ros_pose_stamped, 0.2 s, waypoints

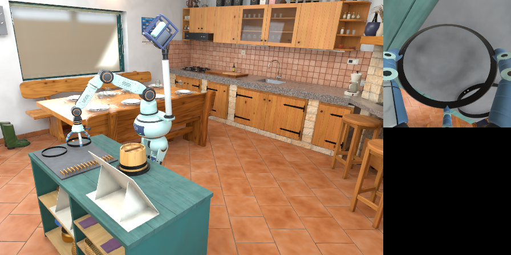R 548 -148 51, 2 1 -100, 97 25 2, 142, tips 0 -94 138, 82 47 138, -82 48 138. Base. Camera 1343 1824 897, -68 -65 -34, -70 72 3
pose: {position: {x: 0.5481, y: -0.1478, z: 0.0511}, orientation: {x: 0.612, y: 0.791, z: 0.011, w: 0.006}}
gripper: {position: 0.1421}
thumb: {thumb_x: 0.0000, thumb_y: -0.0941, thumb_z: 0.1384}
index: {index_x: 0.0819, index_y: 0.0475, index_z: 0.1383}
middle: {middle_x: -0.0821, middle_y: 0.0476, middle_z: 0.1380}
base: {forward: 0.0000, left: 0.0000, turn_left: 0.000}

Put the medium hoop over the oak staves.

pose: {position: {x: 0.5382, y: -0.1038, z: 0.0822}, orientation: {x: 0.612, y: 0.790, z: 0.032, w: 0.018}}
thumb: {thumb_x: 0.0000, thumb_y: -0.0801, thumb_z: 0.1444}
index: {index_x: 0.0640, index_y: 0.0369, index_z: 0.1466}
middle: {middle_x: -0.0640, middle_y: 0.0371, middle_z: 0.1467}
